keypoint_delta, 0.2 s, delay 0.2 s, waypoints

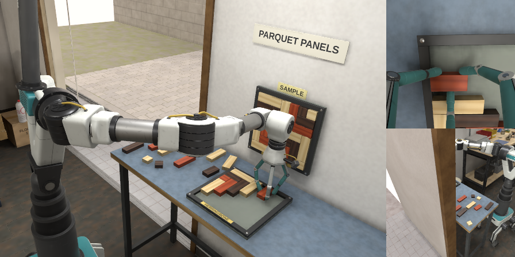R 318 769 994, 0 100 0, -97 0 -24, 42, tips 0 -26 199, 23 12 198, -27 15 199. Base. Camera 797, 2 46 89, 100 -5 0

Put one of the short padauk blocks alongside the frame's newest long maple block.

R499500501506500499498500497t500499500i500501500m499500500 B500500500
